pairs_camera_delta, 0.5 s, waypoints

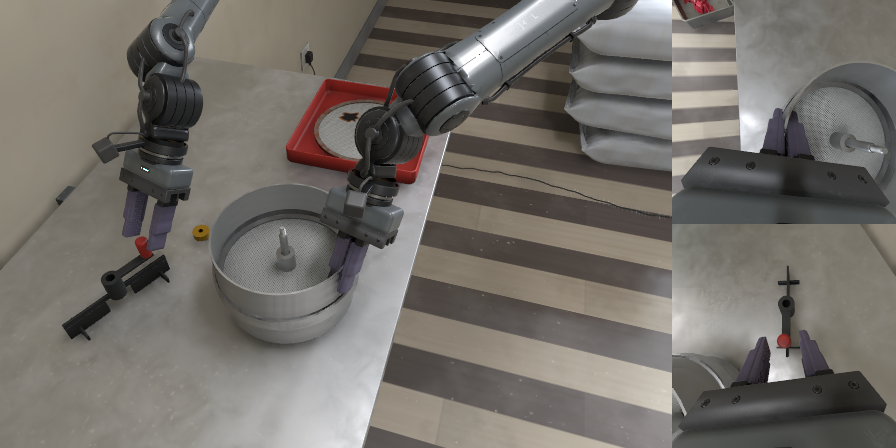R -292 17 838, -29 91 29, -84 -38 39, 42. L 6 78 761, -29 91 29, -86 -39 34, 7. Base. Camera 1575, -2 -68 -73

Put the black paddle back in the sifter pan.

R: position x=-4 y=+14 z=+7 rotation rx=+0.0 ry=-0.4 rz=+0.3 grip=-35 | L: position x=-1 y=+9 z=+9 grip=+28 | base forward=+0 left=+0 turn_left=+0.0
